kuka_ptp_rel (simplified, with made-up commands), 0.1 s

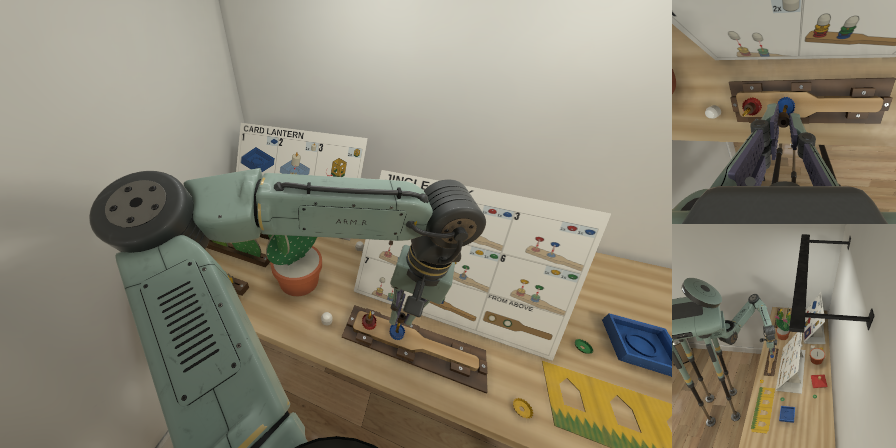R joints -45 109 77 133 -110 -90 -65, 536 -127 92, 4 8 -100, -41 -91 -9, 14. Torso joints 603. Base. Camera 242 0 545, 78 0 -62, 0 -100 0

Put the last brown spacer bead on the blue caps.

PTP_REL {A1 -0.10, A2 -0.08, A3 0.09, A4 0.20, A5 0.14, A6 0.08, A7 -0.07}
GRIP(6.0)
